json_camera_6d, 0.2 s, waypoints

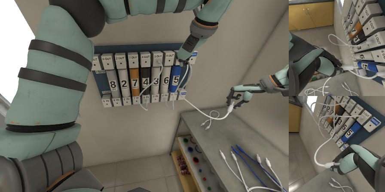R 379 38 419, -12 86 50, -54 -48 69, 4, tips 10 26 104, 14 46 105, 6 38 52. L 161 -138 375, 43 11 90, 65 -73 -22, 1, tips 12 -30 104, 18 -46 106, 3 -43 105. Base. Head 32 34. Camera 1511, -2 -81 -58
{"right": {"position": [0.379, 0.038, 0.419], "rotation": [-0.832, 0.189, -0.522, -0.542, -0.479, 0.690], "gripper": 0.004, "thumb": [0.010, 0.026, 0.104], "index": [0.014, 0.046, 0.105], "middle": [0.006, 0.038, 0.052]}, "left": {"position": [0.161, -0.138, 0.375], "rotation": [-0.632, -0.677, 0.379, 0.648, -0.729, -0.221], "gripper": 0.001, "thumb": [0.012, -0.030, 0.104], "index": [0.018, -0.046, 0.106], "middle": [0.003, -0.043, 0.105]}, "base": [0.000, 0.000, 0.000], "head": [0.558, 0.593]}

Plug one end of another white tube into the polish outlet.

{"right": {"position": [0.378, 0.038, 0.419], "rotation": [-0.831, 0.190, -0.522, -0.543, -0.480, 0.689], "gripper": 0.000, "thumb": [0.016, 0.053, 0.093], "index": [0.019, 0.022, 0.092], "middle": [0.006, 0.038, 0.052]}, "left": {"position": [0.161, -0.138, 0.374], "rotation": [-0.631, -0.677, 0.378, 0.649, -0.728, -0.221], "gripper": 0.000, "thumb": [0.014, -0.038, 0.102], "index": [0.018, -0.040, 0.103], "middle": [0.004, -0.041, 0.104]}, "base": [0.000, 0.000, 0.000], "head": [0.558, 0.594]}
